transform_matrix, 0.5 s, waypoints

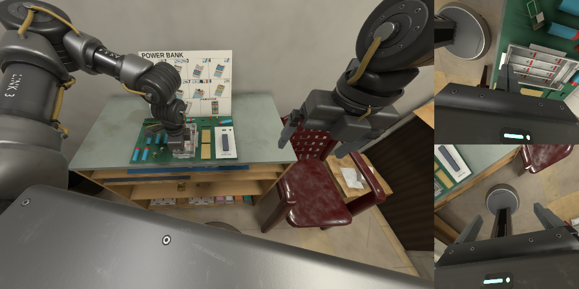R 337 -146 1171, 0 0 -100, 0 -100 0, 110. L 406 219 943, 0 1 -100, 97 25 0, 1. Base. Camera 121 16 1430, 57 12 -81, 21 -98 0
right matrix: 1.000 -0.001 -0.001 0.337 -0.001 -1.000 0.000 -0.146 -0.001 0.000 -1.000 1.171; gripper: 0.110
left matrix: -0.254 0.967 -0.002 0.406 0.967 0.254 0.011 0.219 0.011 0.000 -1.000 0.943; gripper: 0.001
base: 0.000 0.000 0.000

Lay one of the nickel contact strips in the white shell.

right matrix: 1.000 -0.001 -0.001 0.338 -0.001 -1.000 0.000 -0.146 -0.001 0.000 -1.000 1.171
left matrix: -0.255 0.967 -0.003 0.407 0.967 0.255 0.016 0.219 0.017 0.001 -1.000 0.940; gripper: 0.000
base: 0.000 0.000 -0.001
